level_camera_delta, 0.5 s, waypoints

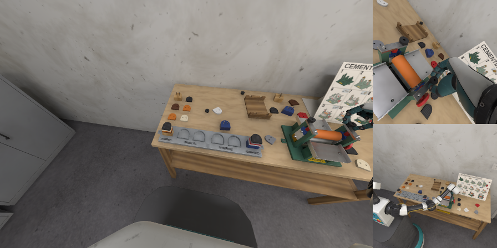R 678 425 307, 0 100 -1, -22 1 98, 20, tips 15 30 124, 23 64 125, 6 65 124, -10 40 65, -21 39 59. Base. Camera 578, -2 80 60, 100 2 0

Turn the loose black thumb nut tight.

R498500502501577499482t503525491i498489497m499487496r500500494l501500495 B500500500
